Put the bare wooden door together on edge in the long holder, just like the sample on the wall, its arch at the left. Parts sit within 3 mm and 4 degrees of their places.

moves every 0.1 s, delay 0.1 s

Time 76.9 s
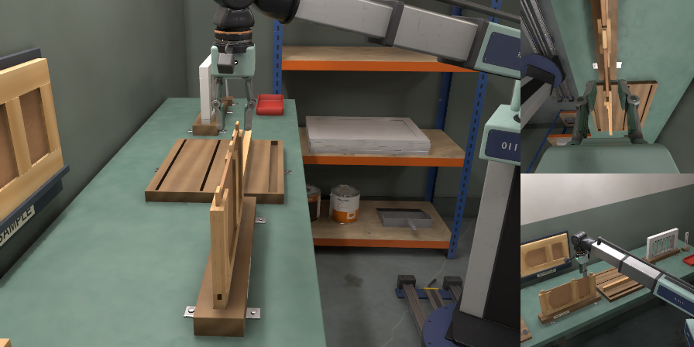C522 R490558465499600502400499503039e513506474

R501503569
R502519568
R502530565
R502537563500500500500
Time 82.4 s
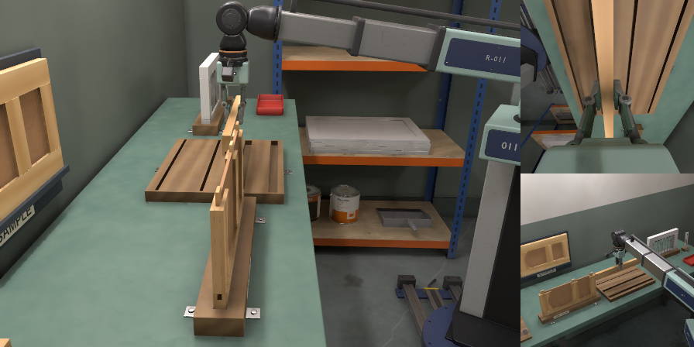C522 R484574528500600500400500503017e508521528

R482441456
R486447449
R490455442
R496466435
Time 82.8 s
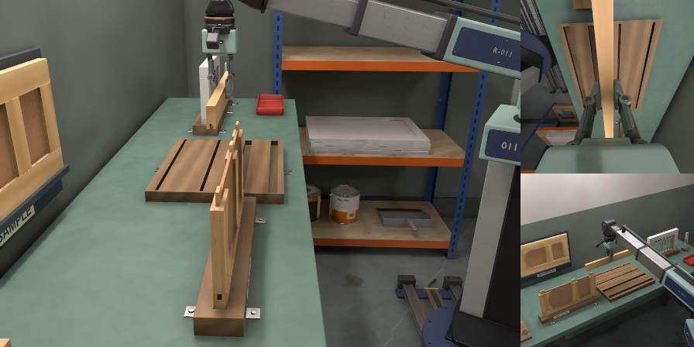C522 R479556513500600500400500503017e503505514

R501476430
R506486428
R509493426
R511496425
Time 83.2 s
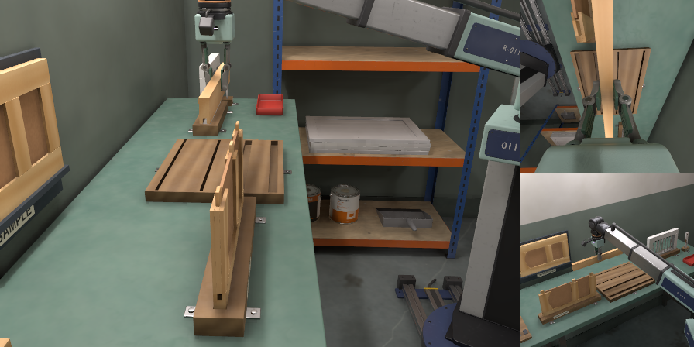C522 R480550490500600501400500503017e503500494

R512498425
R513499425
R513499425
R513500425
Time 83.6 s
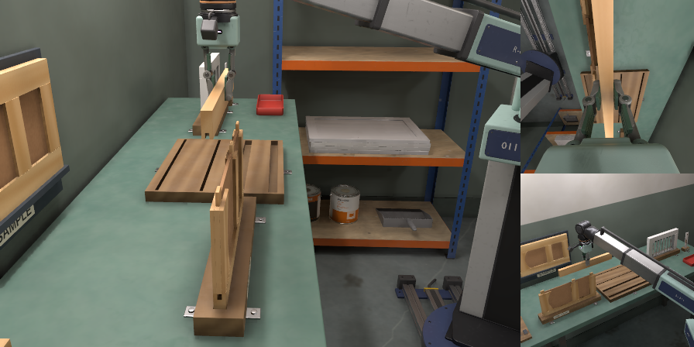C522 R484550466500600501400500503017e507499473

R513500425
R512500429
R511502436
R508508453
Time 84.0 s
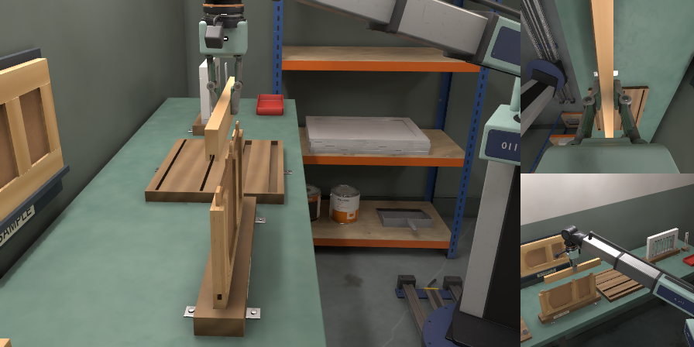C522 R488550443500600501400500503017e510499453

R505515470
R502514485
hold
R501503497
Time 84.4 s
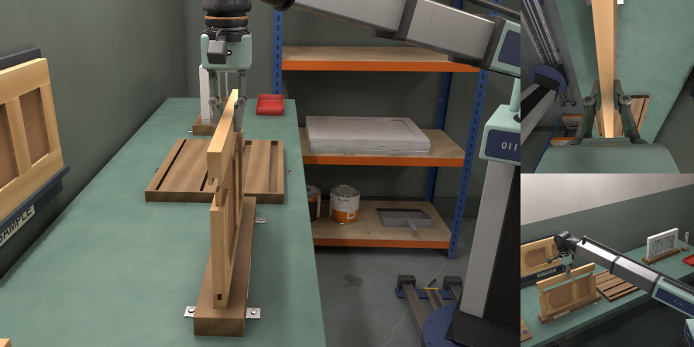C522 R489554435500600500400500503017e511503446

hold
hold
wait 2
R500504500
R500509500
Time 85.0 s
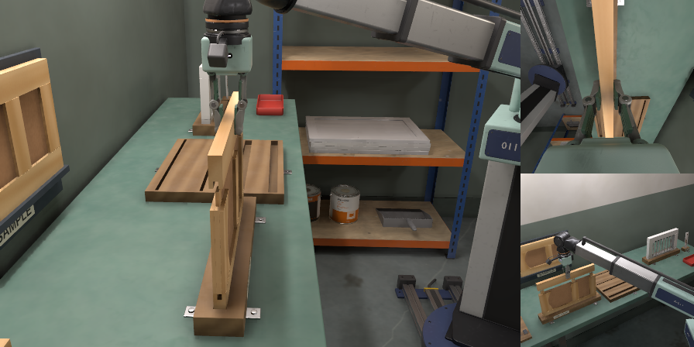C522 R489555435500600500400500503017e511504446

R500513500
R500513500
R500513501
R500513501
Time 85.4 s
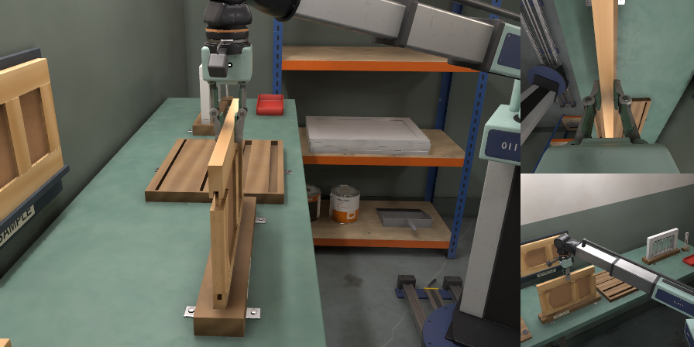C522 R489559435500600500400500503017e511507446

R500512500
R500509500
R500506500
hold
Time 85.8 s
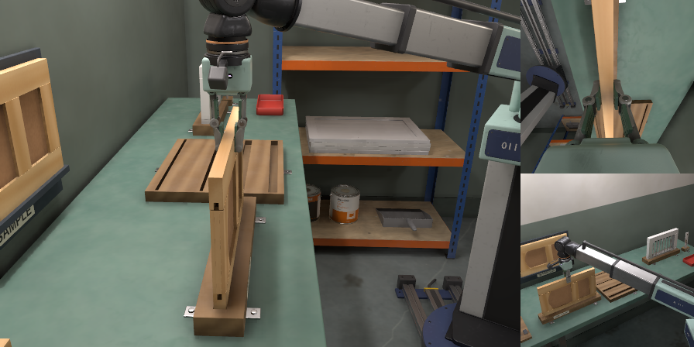C522 R489562435500600500400500503017e511510446

hold
hold
R500501499500500500519
hold
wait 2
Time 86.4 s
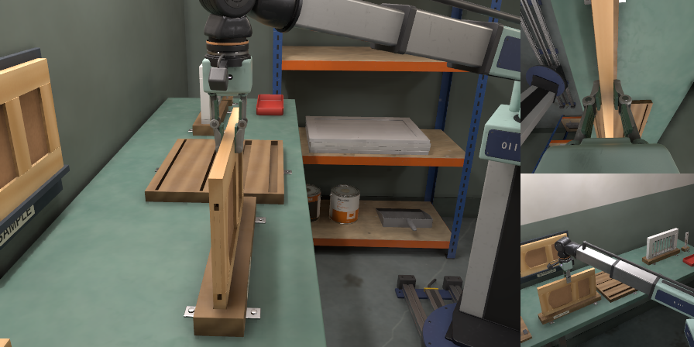C522 R489563435500600500400500503029e511511446

hold
R500500501
R500494501
R501482500
R507470500500500500507
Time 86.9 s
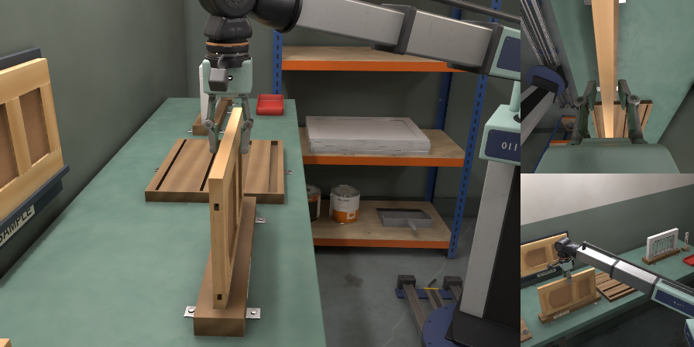C522 R489562435500600500400500503037e511509446

R516460499
R528457499500500500518
R537457499
R540461499500500500505
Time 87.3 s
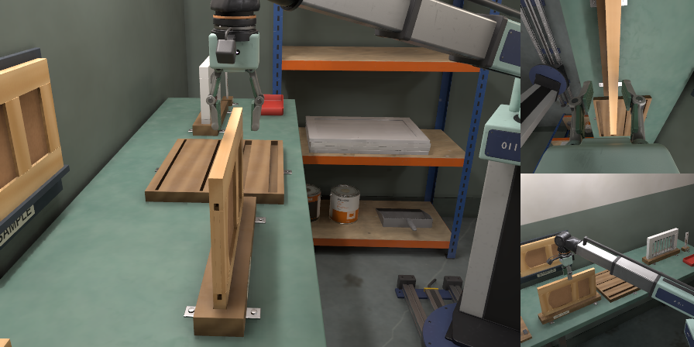C522 R495550435500600500400500503055e518498446

R537467499
R528477499
R516487499500500499500
R507495500
